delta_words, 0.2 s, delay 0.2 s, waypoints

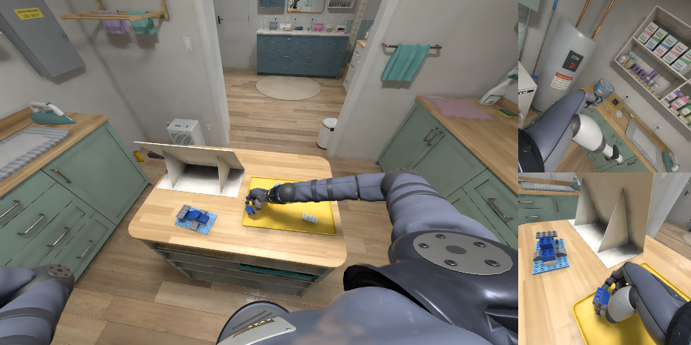R -40 657 392, -40 88 -24, -51 0 86, 15, tips 15 25 124, 15 66 125, 7 44 70, -10 40 62, -21 40 56. L -657 135 41, -66 29 69, 71 -4 70, 96, tips 15 12 123, 21 -106 124, 4 -106 125, -13 -107 122, -28 -104 102. Base. Head -23 47. Camera 705, 0 74 68, 100 0 0

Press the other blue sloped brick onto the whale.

R left 48 up 52 near 12 cw 12 close 15t501515496i502485496m500500496r500500497l500500498 L right 0 cw 1 B500500500
